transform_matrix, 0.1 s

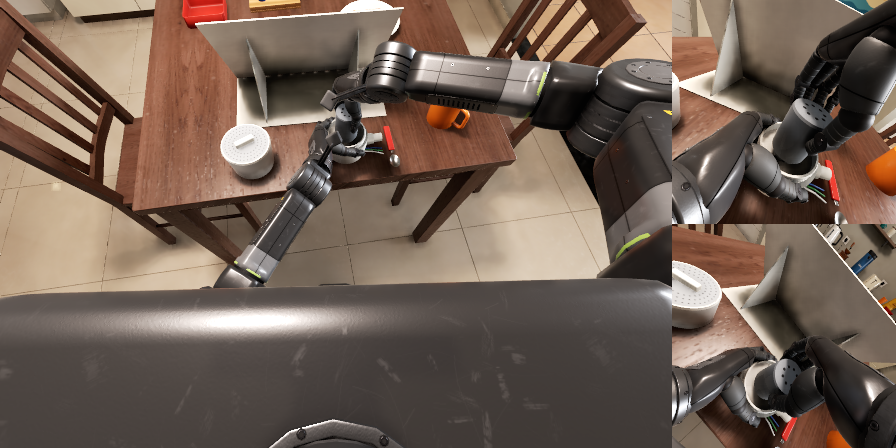R 521 -39 123, 0 0 -100, 90 44 0, 47, tips 15 16 124, 21 78 125, 4 78 126, -12 70 122, -27 73 109. L 521 -41 51, 48 -71 -52, -83 -56 0, 96, tips 17 9 123, 23 -107 123, 5 -107 125, -12 -104 122, -28 -101 104. Base. Camera 50 -2 655, 37 -1 -93, -3 -100 0
right matrix: -0.437 0.900 0.002 0.521 0.900 0.437 0.004 -0.039 0.003 0.003 -1.000 0.123; gripper: 0.047; thumb: 0.015 0.016 0.124; index: 0.021 0.078 0.125; middle: 0.004 0.078 0.126; ring: -0.012 0.070 0.122; little: -0.027 0.073 0.109
left matrix: 0.290 -0.829 0.479 0.521 -0.435 -0.559 -0.705 -0.041 0.852 -0.004 -0.523 0.051; gripper: 0.096; thumb: 0.017 0.009 0.123; index: 0.023 -0.107 0.123; middle: 0.005 -0.107 0.125; ring: -0.012 -0.104 0.122; little: -0.028 -0.101 0.104
base: 0.000 0.000 0.000

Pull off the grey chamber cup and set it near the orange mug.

right matrix: -0.437 0.899 -0.001 0.521 0.899 0.437 0.005 -0.039 0.005 0.001 -1.000 0.129; gripper: 0.032; thumb: 0.017 0.044 0.117; index: 0.020 0.064 0.123; middle: 0.005 0.066 0.123
left matrix: 0.297 -0.828 0.475 0.520 -0.437 -0.560 -0.704 -0.041 0.849 0.002 -0.529 0.042; gripper: 0.087; thumb: 0.010 -0.035 0.122; index: 0.019 -0.078 0.128; middle: 0.006 -0.087 0.126; ring: -0.011 -0.093 0.124
